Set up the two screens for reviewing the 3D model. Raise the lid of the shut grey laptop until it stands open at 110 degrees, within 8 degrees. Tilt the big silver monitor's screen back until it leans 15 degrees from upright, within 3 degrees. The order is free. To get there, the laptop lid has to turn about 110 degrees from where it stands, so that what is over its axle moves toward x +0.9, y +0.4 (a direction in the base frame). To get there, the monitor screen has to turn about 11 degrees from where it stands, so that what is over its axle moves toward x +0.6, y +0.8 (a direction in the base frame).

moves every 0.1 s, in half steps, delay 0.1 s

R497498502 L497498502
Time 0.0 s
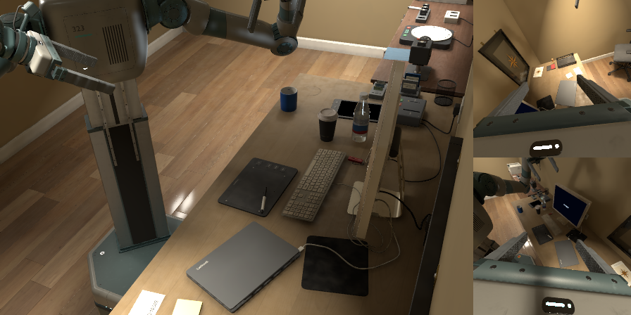C537 R415634517567560544548510413128e309651504 L518640593474551418411520541128e531684680

L507500503
L523504507502498503500
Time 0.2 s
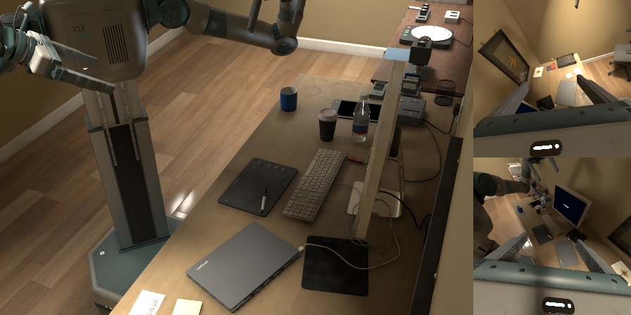C537 R415634517567560544548510413128e309651504 L519640593474551418411520541128e531684680

L555510514504496507500
L590516521507492512500e497498514
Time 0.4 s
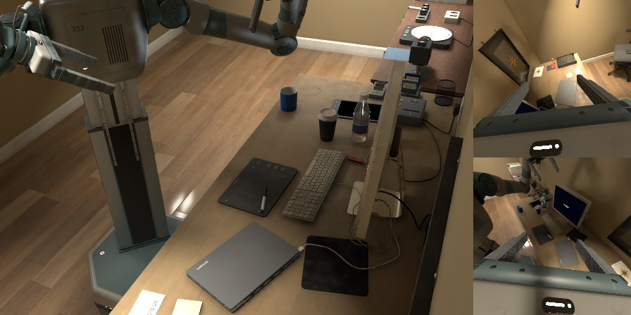C537 R415634517567560544548510413128e309651504 L522641593474551418410519540128e531685680

L621522527508488516500e495488531
L641528532509486518500e498478536
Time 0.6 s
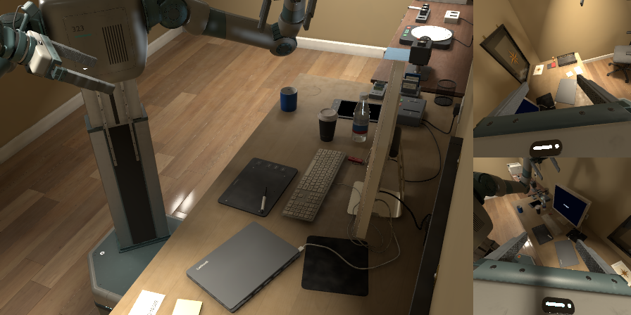C537 R415634517567560544548510413128e309651504 L534643596474552418408512537128e531684682

L650530536510484520500e499466545
L653532537509482518500e504460537
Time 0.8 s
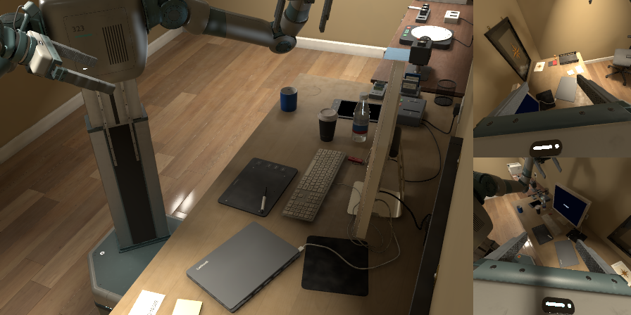C537 R415634517567560544548510413128e309651504 L547646599473552419406505534128e530682685

L654532538507478519500e507460526
L655532540504476519500
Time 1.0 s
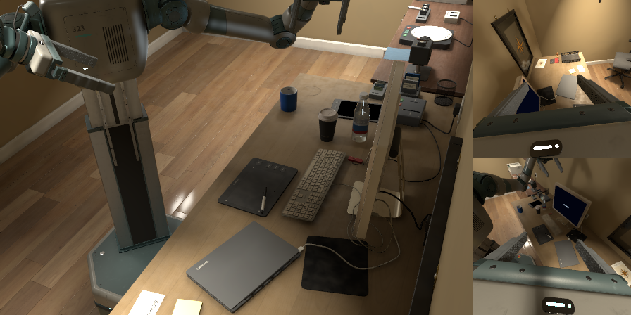C537 R415634517567560544548510413128e309651504 L557648601474552419405501531128e531679688

L656532542501474521500
L655534544500474519500
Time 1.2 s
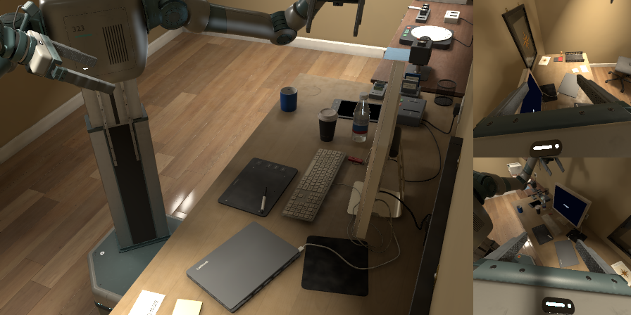C537 R415634517567560544548510413128e309651504 L569651604476551417403495524128e532676688

L654534547496472521500
L654534550494468520500
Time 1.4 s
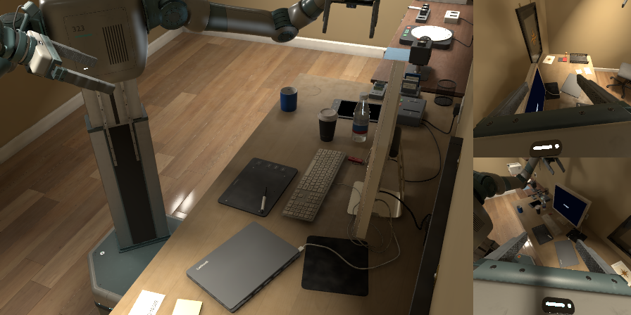C537 R415634517567560544548510413128e309651504 L585655609480548415402487516128e533673688

L653534553489464521500
L652536558486462520500
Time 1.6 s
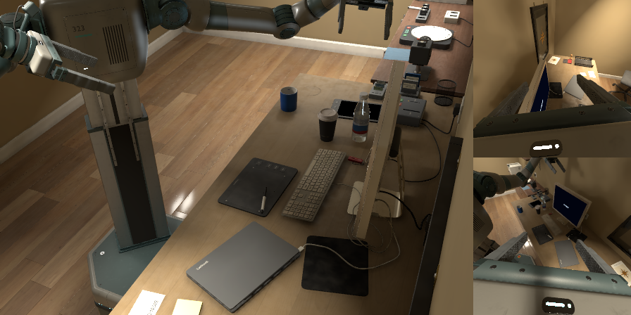C537 R415634517567560544548510413128e309651504 L595657612483545412402483510128e534670687

L645536560482460520500
L638534562479458520500
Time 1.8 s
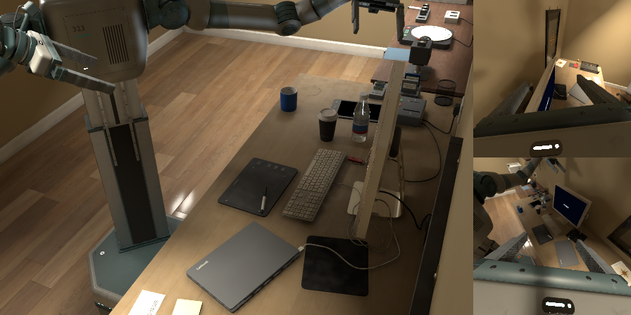C537 R415634517567560544548510413128e309651504 L607660617490540409403477501128e536666686

L616530556480460517500
L588520545482466513500
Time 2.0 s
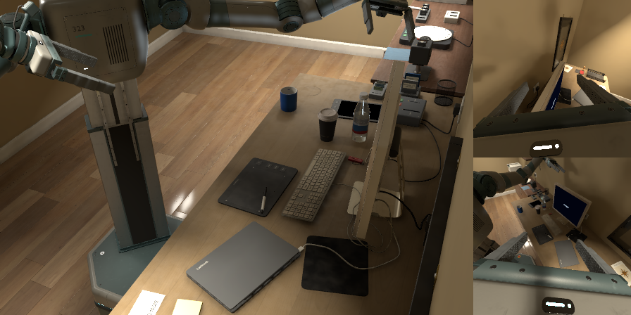C537 R415634517567560544548510413128e309651504 L618663622498533406405471492128e537663685

L555512530488476507500
hold
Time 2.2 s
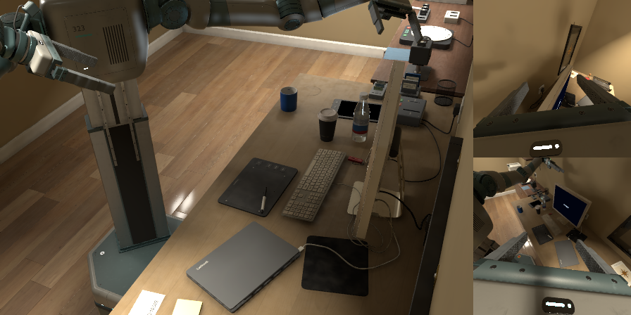C537 R415634517567560544548510413128e309651504 L624665625504529404407467486128e537662684

L509498507
hold
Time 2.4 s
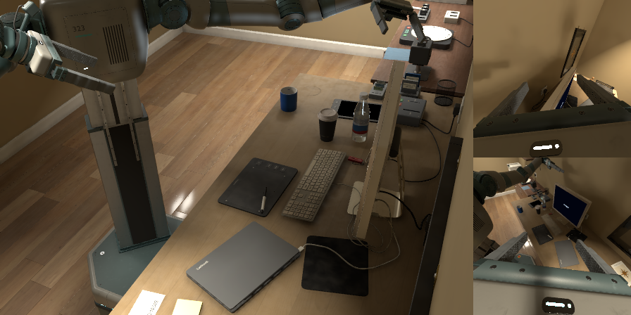C537 R415634517567560544548510413128e309651504 L625665625507528404407467484128e537662684

hold
hold
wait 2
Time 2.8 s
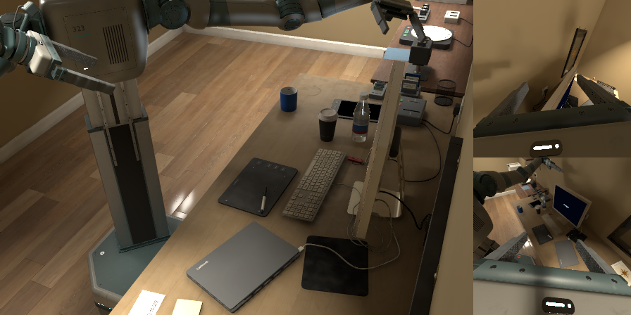C537 R415634517567560544548510413128e309651504 L625665625507528404407467484128e537662684

L493496504
L490494503
hold
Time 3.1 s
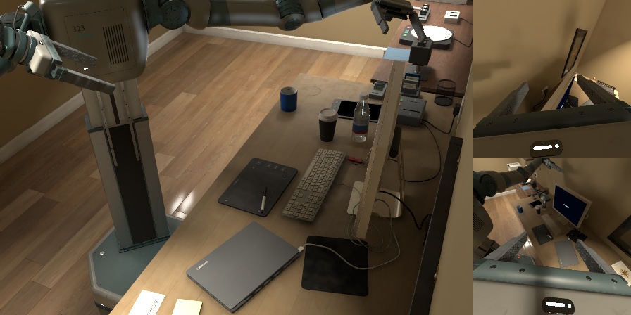C537 R415634517567560544548510413128e309651504 L625665626507529404407467484128e537662684

L492494502
hold
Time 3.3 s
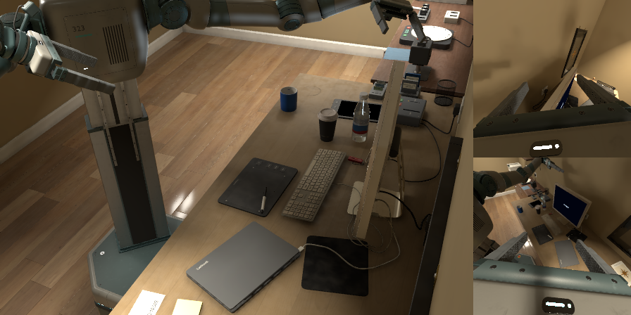C537 R415634517567560544548510413128e309651504 L625665626507529404407467484128e537663685

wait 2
R497502502 L497500502
R497508502e503510501 L497506502e501506497
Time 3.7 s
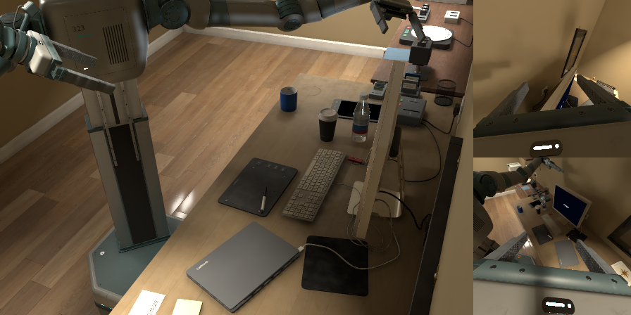C537 R415634517567560544548510413128e309651504 L625665626507529404407467484128e537663685

R497520502e503522501 L495518503e501518497
R496532500e504534500 L494530501e502532499
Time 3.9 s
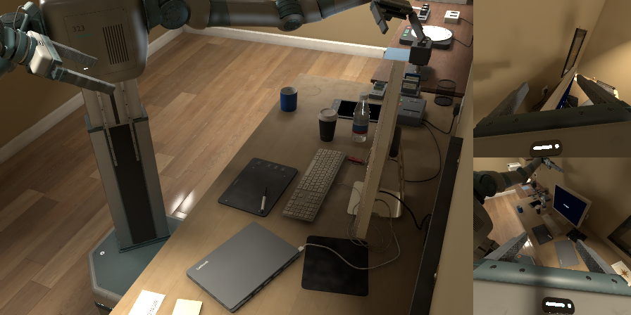C537 R415635517567560544548510413128e309653504 L625665626507529404407467484128e537664685

R496544500e503546501 L494542501e501542497
R497556502e500554500 L496554500e501548497
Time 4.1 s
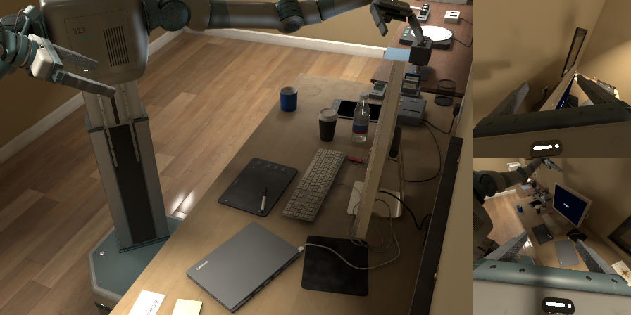C537 R415638517567560544548510413128e309656504 L625668626507529404407467484128e537667685

R497556502e500556500 L496554500e501550497
R497556502e502556499 L497554502e501550497
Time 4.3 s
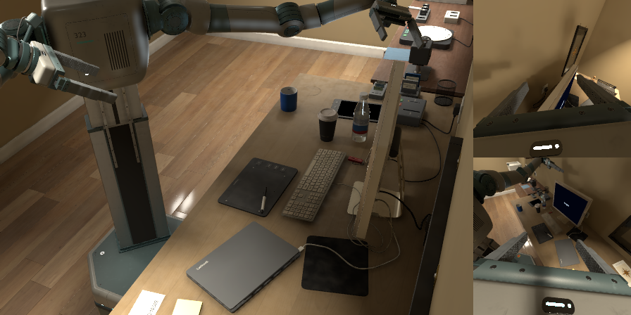C537 R415642517567560544548510413128e309661505 L625673626507529404407467484128e537672685

R497552502e504554500 L495550503e501550497
R497548502e504550500 L495546503e501548497
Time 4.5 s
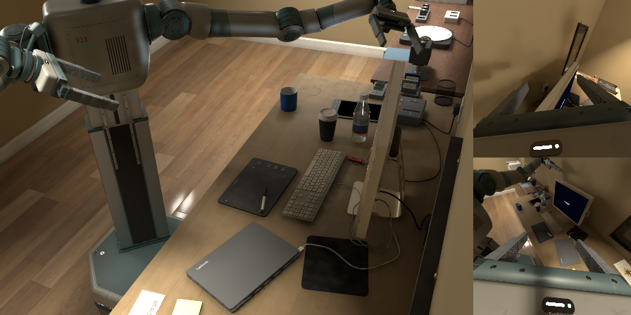C537 R415647517567560544548510413128e309665505 L625678626507529404407467484128e537676685

R497546502e504548500 L496544500e501546497
R497544502e504548500 L496544500e503546498
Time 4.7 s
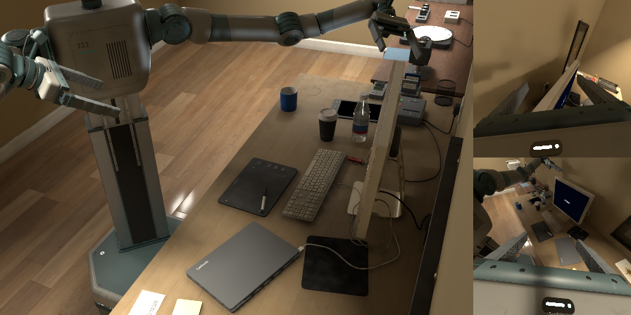C537 R415651517567560544548510413128e309669505 L625682626507528404407467484128e537680685

R497548502e504552500 L496548500e503548498
R497552502e503554501 L495550503e501552497
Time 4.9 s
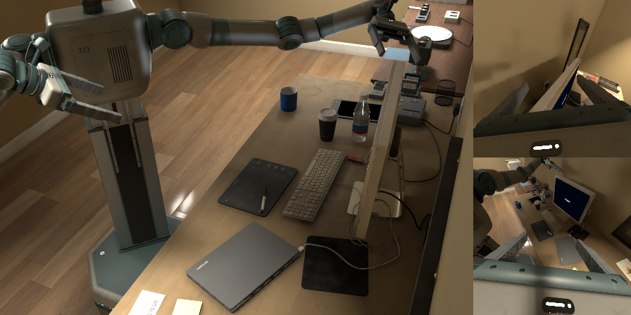C537 R415655517567560544548510413128e309673505 L625686626507529404407467484128e537684685

R497550502e504552500 L495546503e501548497
R497548502e503548501 L497544502e501546497
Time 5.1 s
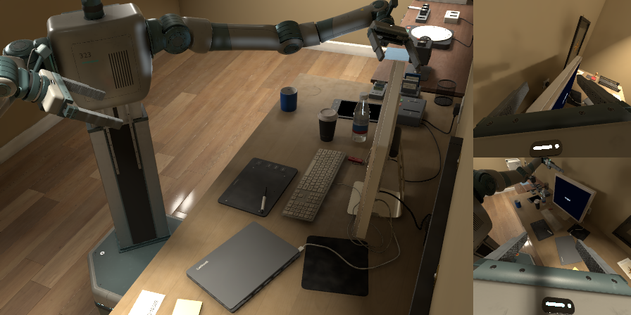C537 R415661517567560544548510413128e309678505 L625691626507529404407467484128e537689685

R496546500e504548500 L496544500e503546498
R496550500e503552498 L496550500e502550499
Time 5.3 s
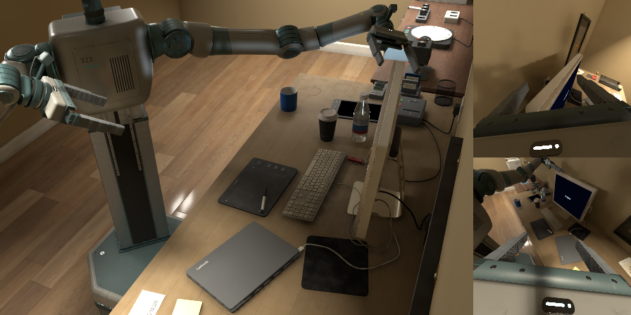C537 R415664517567560544548510413128e309682505 L625694626507528404407467484128e537692685

R496552500e504556500 L496552500e501554497
R497554502e504556500 L497552502e501554497
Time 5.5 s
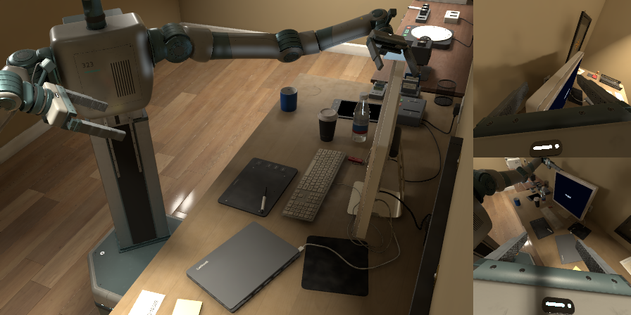C537 R415668517567560544548510413128e309686505 L625698626507529404407467484128e537697685

R497556502e503558501 L497554502e501554497
R497554502e503556501 L495552503e501554497
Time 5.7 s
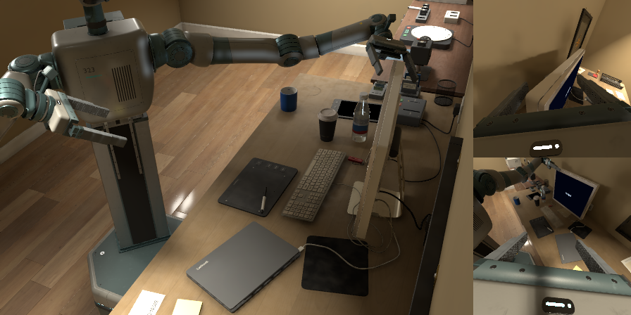C537 R415674517567560544548510413128e309691505 L625704626507529404407467484128e537702685

R497550502e503552501 L494550501e503552498
R497550502e504552500 L496548500e501550497
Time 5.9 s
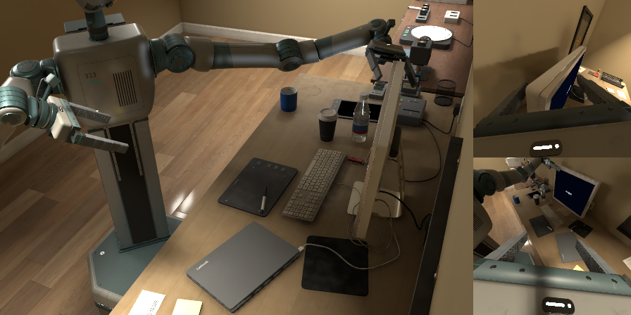C537 R415678517567560544548510413128e309695505 L625709626507528404407467484128e537706685

R497548502e504550500 L496546500e502548499
R497550502e504552500 L497548502e501548497
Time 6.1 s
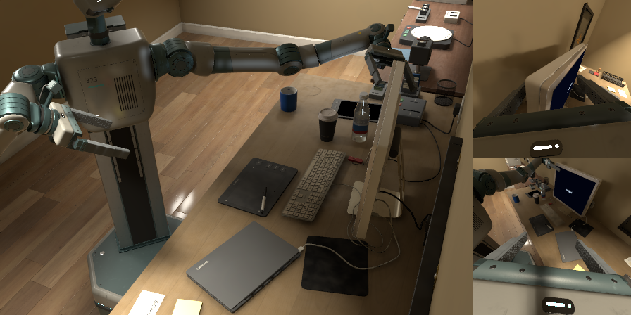C537 R415682517567560544548510413128e309699505 L625713626507528404407467484128e537710685

R497546502e504550500 L497544502e501546497
R497542502e504546500 L497542502e502546496
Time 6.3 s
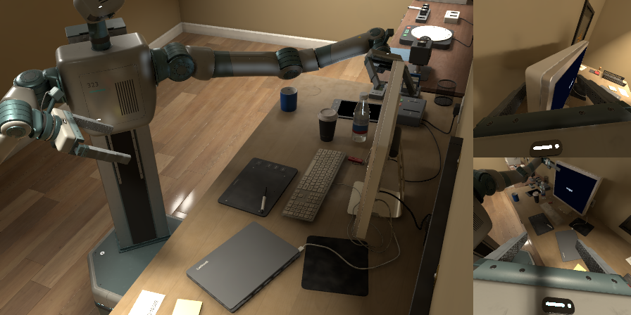C537 R415685517567560544548510413128e309704505 L625716626507529404407467484128e537714685

R497534502e506540499 L496532500e503540498
R498522501 L496520500e503528498
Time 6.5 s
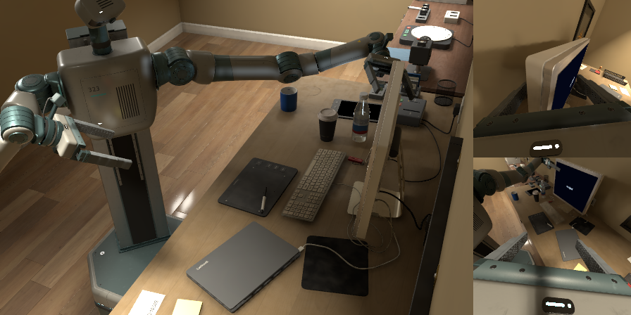C537 R415689517567560544548510413128e309707505 L625720626507528404407467484128e537718685

hold
hold
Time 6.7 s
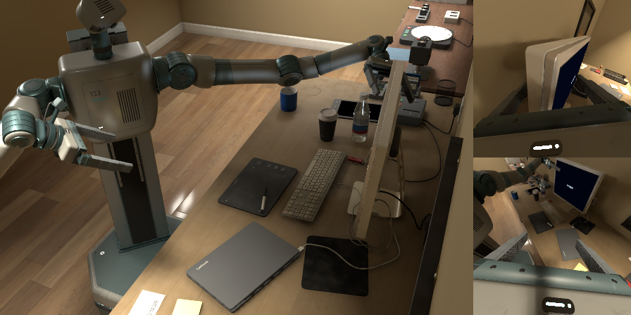C537 R415691517567560544548510413128e309709504 L625722625507529404407467484128e537720685

R497500502
hold
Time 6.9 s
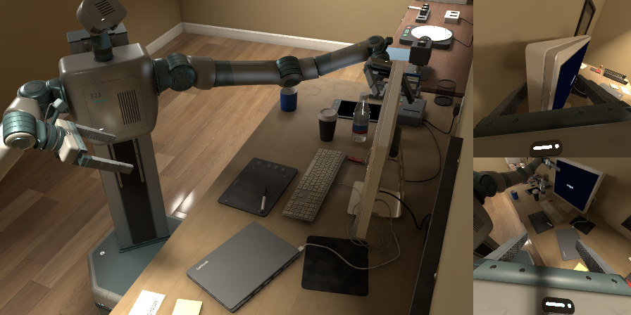C537 R415691517567560544548510413128e309709504 L625722626507528404407467484128e537720685

L497500502
hold
L497498502498500501500
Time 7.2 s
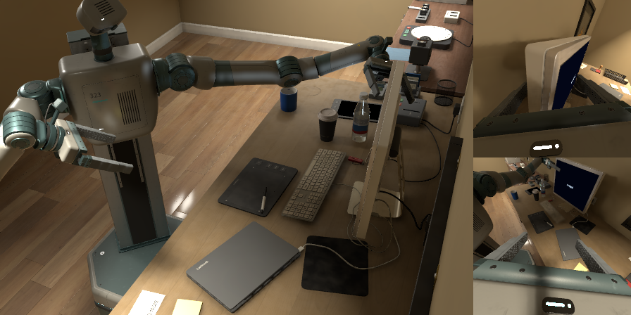C537 R415691517567560544548510413128e309709504 L625722626507529404407467484128e537720685

L492496502499500503500
L486498504500500507500
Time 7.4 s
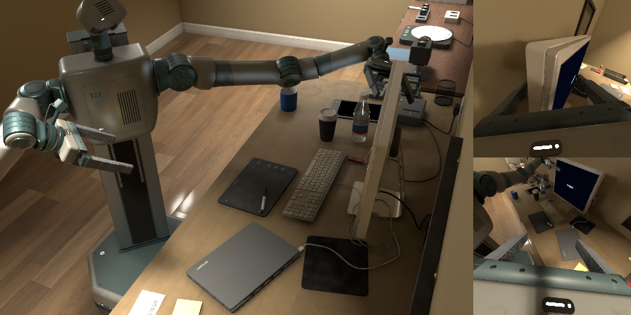C537 R415691517567560544548510413128e309709504 L625722626507528404407467484128e537720685

L479498508500500516500
L473500509500498523500
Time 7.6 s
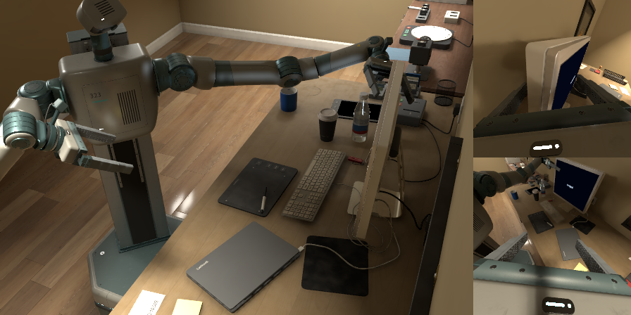C537 R415691517567560544548510413128e309709504 L624722626506528404408464484128e537721685

L469500511499498526500
L467500511500498528500
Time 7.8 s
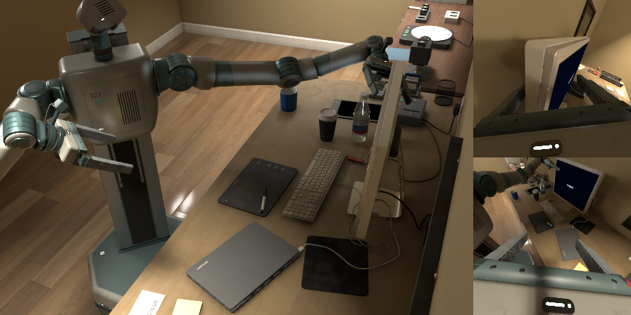C537 R415691517567560544548510413128e309709504 L621722627504529404411457483128e536723686

L467498511500500528500
L464500510500500531500
